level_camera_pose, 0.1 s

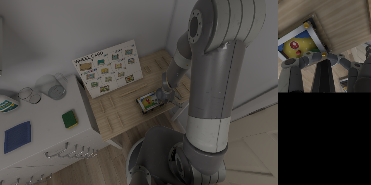R 158 809 354, 0 100 0, 100 0 -6, 14, tips 0 -20 158, 30 121 159, 0 18 160, -30 122 159. Base. Head 20 62. Camera 860, 0 88 47, 100 0 0
R539702338500600500600500494014t500500500i500500500m500500500r500500500 B500500500 E500500

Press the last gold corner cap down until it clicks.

R539702338500600500600500494015i500502499r500501499
